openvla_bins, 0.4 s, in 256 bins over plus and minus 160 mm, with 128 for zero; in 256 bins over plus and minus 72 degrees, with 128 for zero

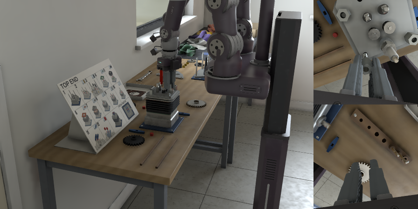R 64 -197 1806, 0 93 36, -51 -31 80, 17. L 53 -81 1565, 0 93 36, 81 -21 54, 16. Base. Camera 694, 0 -93 -36

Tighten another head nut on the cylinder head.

128 128 128 128 128 128 46 127 144 133 128 128 128 0 128 128 128
